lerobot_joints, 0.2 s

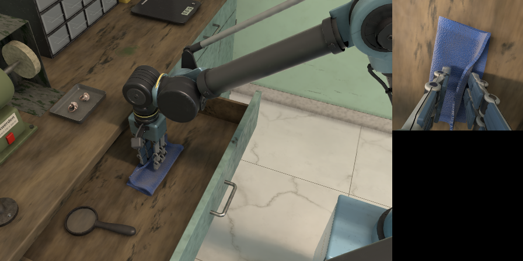R joints -96 33 126 -1 91 99, 176 720 46, 0 -1 -100, 5 100 -1, 30. Camera -425 324 868, 64 28 -71, 40 -92 0
{"j1.pos": -96.5, "j2.pos": 32.5, "j3.pos": 125.6, "j4.pos": -0.6, "j5.pos": 90.6, "j6.pos": 99.3, "grip.pos": 25}

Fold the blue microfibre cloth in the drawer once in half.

{"j1.pos": -96.6, "j2.pos": 31.1, "j3.pos": 123.0, "j4.pos": -0.6, "j5.pos": 90.8, "j6.pos": 99.4, "grip.pos": 25}
